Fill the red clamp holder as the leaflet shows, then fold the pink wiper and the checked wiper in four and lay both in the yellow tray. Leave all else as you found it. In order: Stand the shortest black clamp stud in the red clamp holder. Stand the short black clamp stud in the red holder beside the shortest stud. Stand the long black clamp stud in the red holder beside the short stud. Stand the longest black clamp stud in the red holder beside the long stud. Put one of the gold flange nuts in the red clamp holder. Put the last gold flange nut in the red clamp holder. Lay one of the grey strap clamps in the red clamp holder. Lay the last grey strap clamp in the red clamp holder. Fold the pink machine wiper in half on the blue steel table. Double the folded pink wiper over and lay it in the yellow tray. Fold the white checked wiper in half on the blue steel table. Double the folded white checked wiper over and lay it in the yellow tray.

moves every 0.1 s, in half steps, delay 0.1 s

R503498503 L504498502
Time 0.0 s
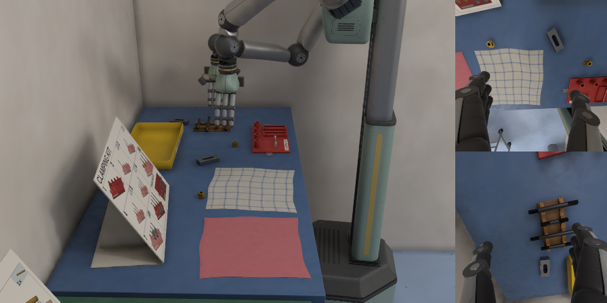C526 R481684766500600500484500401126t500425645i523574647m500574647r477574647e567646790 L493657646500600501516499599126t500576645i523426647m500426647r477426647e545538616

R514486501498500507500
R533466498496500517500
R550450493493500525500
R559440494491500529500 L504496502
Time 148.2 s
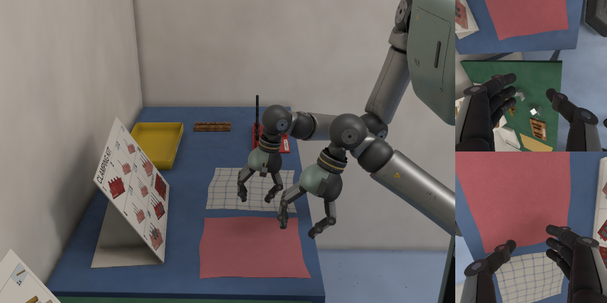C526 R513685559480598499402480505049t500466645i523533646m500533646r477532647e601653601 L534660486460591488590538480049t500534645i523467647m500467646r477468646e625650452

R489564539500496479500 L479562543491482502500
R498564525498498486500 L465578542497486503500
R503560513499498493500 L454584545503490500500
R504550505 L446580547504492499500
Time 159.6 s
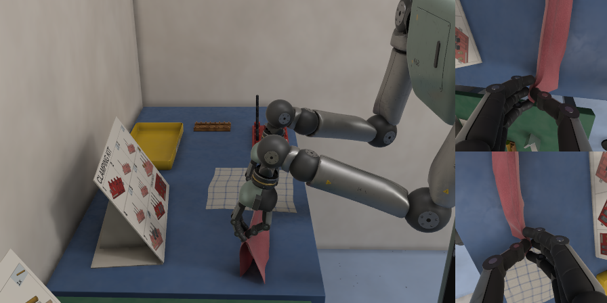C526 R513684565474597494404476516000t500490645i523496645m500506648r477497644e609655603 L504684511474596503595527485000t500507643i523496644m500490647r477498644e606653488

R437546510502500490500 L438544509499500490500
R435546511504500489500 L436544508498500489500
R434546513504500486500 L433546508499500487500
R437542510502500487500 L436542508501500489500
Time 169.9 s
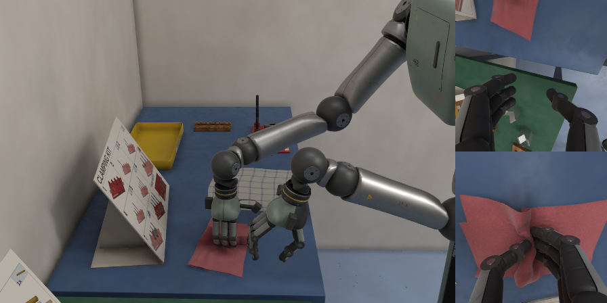C526 R493709541500600499485499401001t500492642i523507644m500511646r477508645e570633583 L519678485466594500594534505050t500535645i523467647m500467647r477467647e623656484

Rt500505498i500498500m500494498r500497500
Rm500493498
R503496500t500506498i500498500
Rr500498499
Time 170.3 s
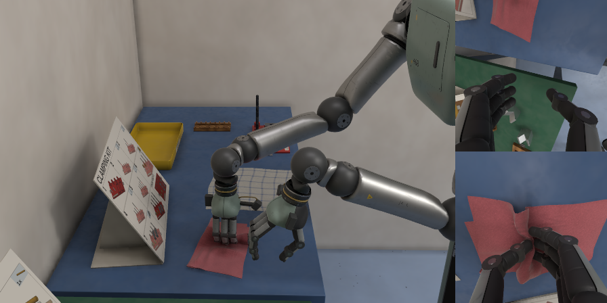C526 R493708541500600499485499401000t500493642i523505645m500511646r477505645e571633583 L519678485466594500594534505050t500535645i523467647m500467647r477467647e623656484

hold
Rt500507497i500498499m500492497r500498499
hold
Rt500506498i500499500
R501488502t500504499i500501501m500493498r500500501
R501474502t500502499
R503464500t500502499
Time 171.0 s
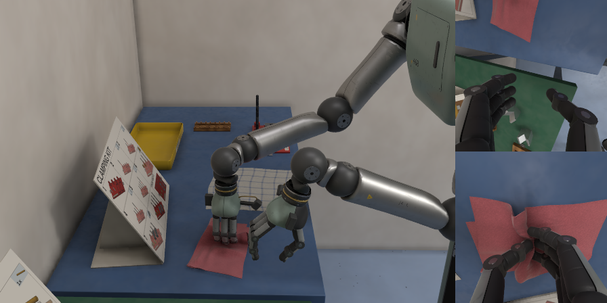C526 R493706541500600499485499401000t500494643i523504645m500511647r477504645e571633583 L519678485466594500594534505050t500535645i523467647m500467647r477467647e623656484

R504460502
R503462500t500502500m500494499
R503466500t500501500i500501501r500501500
R501478502
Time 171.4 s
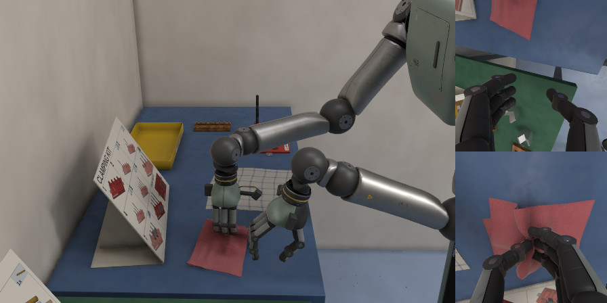C526 R493699541500600499485498401000t500493643i523504645m500511647r477505646e572634582 L519678485466594500594534505050t500535645i523467647m500467647r477467647e623656484

Rt500502499r500499500
Rm500495498r500499500
hold
hold
R494478502498514501500
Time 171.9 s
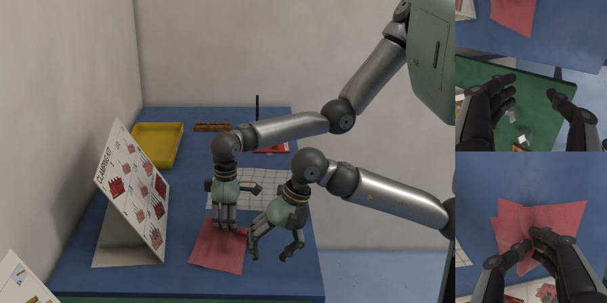C526 R493696541500600499485499401000t500492644i523505646m500510648r477505646e573634582 L519678485466594500594534505050t500535645i523467647m500467647r477467647e623656484

R484458503495528504500
R480450504495532504500
R480450504495532504500
R479448503494534505500
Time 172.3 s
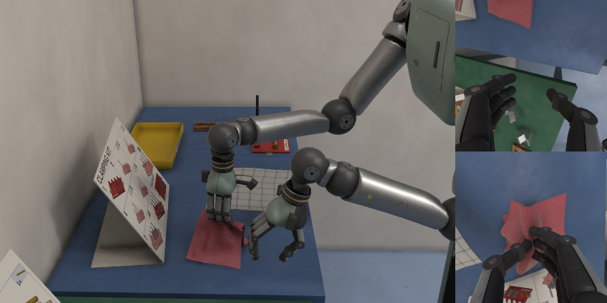C526 R490689541498600496469496405000t500492644i523505646m500510648r477505646e573634581 L519678485466594500594534505050t500535645i523467647m500467647r477467647e623656484

R479448503494536505500
R481450509495534504500
R483452514495534504500
R487458525495534504500
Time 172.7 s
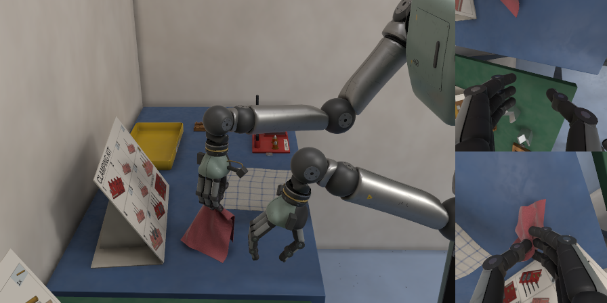C526 R485678542493600493446491417000t500492644i523505646m500510648r477505646e572633579 L519678485466594500594534505050t500535645i523467647m500467647r477467647e623656484

R491462535494534505500
R498470552494534505500
R504476568495534504500
R510482584495532504500
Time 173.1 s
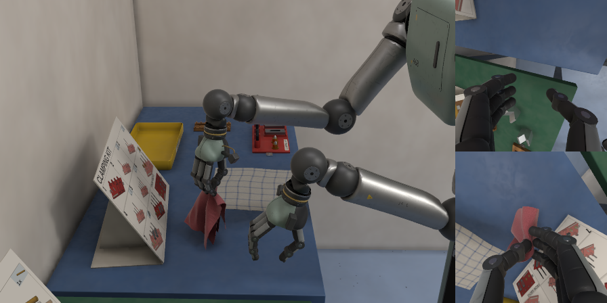C526 R482670549488599492426485434000t500492644i523505646m500510648r477505646e573635581 L519678485466594500594534505050t500535645i523467647m500467647r477467647e623656484

R515490596497530505500
R517494599497530505500
R519494600497530505500
R519492600498532507500
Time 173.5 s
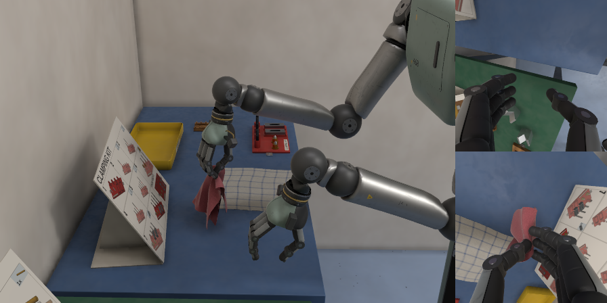C526 R484668569482598492413480454000t500492644i523505646m500510648r477505646e579641588 L519678485466594500594534505050t500535645i523467647m500467647r477467647e623656484

R517492599500532506500
R517494599500530506500
R518494596497530505500
R517494592497528505500
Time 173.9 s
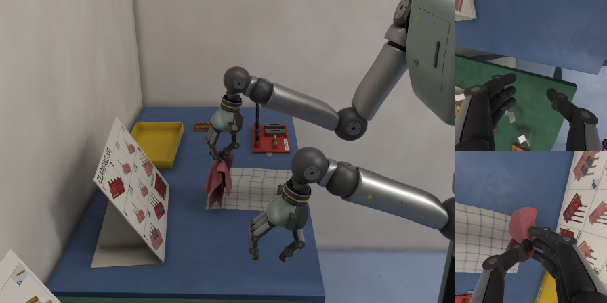C526 R488667591476597495406475476000t500492644i523505646m500510648r477505646e585646595 L519678485466594500594534505050t500535645i523467647m500467647r477467647e623656484

R514494580500526506500
R511494562501520504500
R508494543500514503500
R506496522
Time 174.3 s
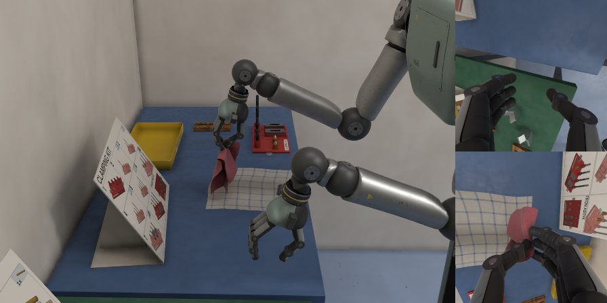C526 R491666609472596498404471495000t500492644i523505646m500510648r477505646e589648601 L519678485466594500594534505050t500535645i523467647m500467647r477467647e623656484

hold
hold
hold
hold
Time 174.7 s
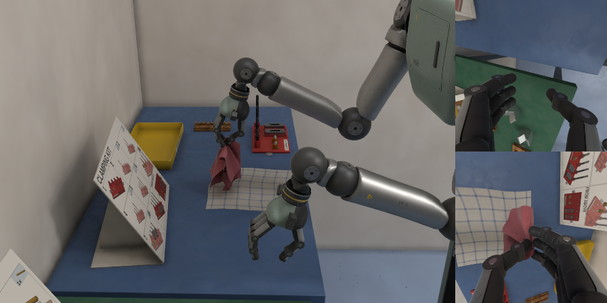C526 R491665612471596499404471497000t500492644i523505646m500510648r477505646e589648602 L519678485466594500594534505050t500535645i523467647m500467647r477467647e623656484

hold
hold
R502498499
hold
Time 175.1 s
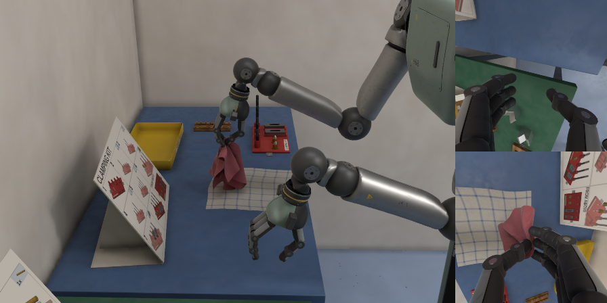C526 R491665612471596499404471497000t500492644i523505646m500510648r477505646e589648602 L519678485466594500594534505050t500535645i523467647m500467647r477467647e623656484

hold
hold
hold
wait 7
B502498500
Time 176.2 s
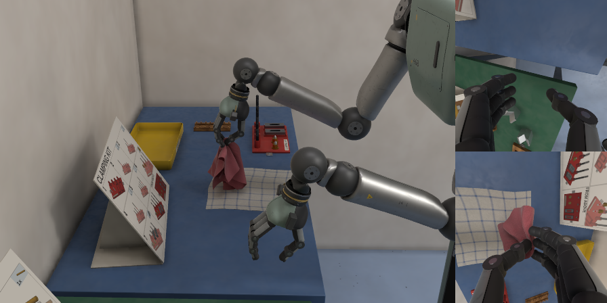C526 R491665612471596499404471497000t500492644i523505646m500510648r477505646e589648602 L519678485466594500594534505050t500535645i523467647m500467647r477467647e623656484

B508492498
B516483497
B524475495
L495500510 B532468494
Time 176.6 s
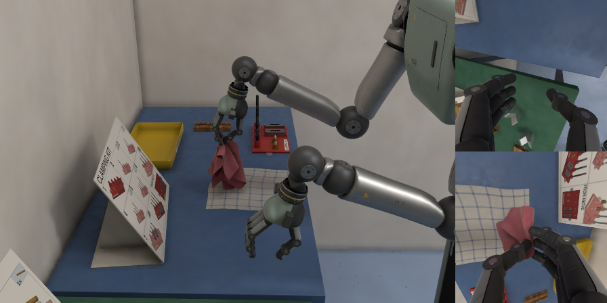C526 R489665614471596500404471498000t500492644i523505646m500510648r477505646e586648605 L516678488466594500594534504050t500535645i523467647m500467647r477467647e619656488

B537463493
B541458492
B543456492
B546453491
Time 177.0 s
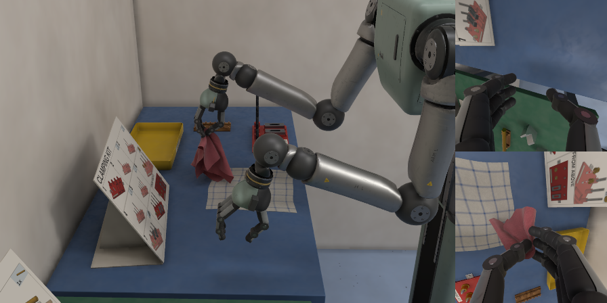C526 R472666634471596500404471500000t500492644i523505646m500510648r477505646e571648622 L497678507466594501594534502050t500535645i523467647m500467647r477467647e602656503

B546453491
B544455491
R501500502 B540459492
B536463493
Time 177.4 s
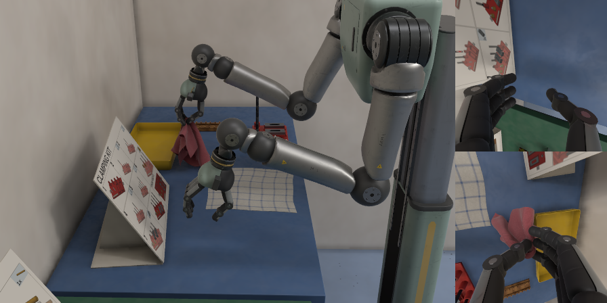C526 R454666659471596500404471502000t500492644i523505646m500510648r477505646e552648643 L476678531466594501594534500050t500535645i523467647m500467647r477467647e580656524

B531468494
B525475495
B517483497
B509491498
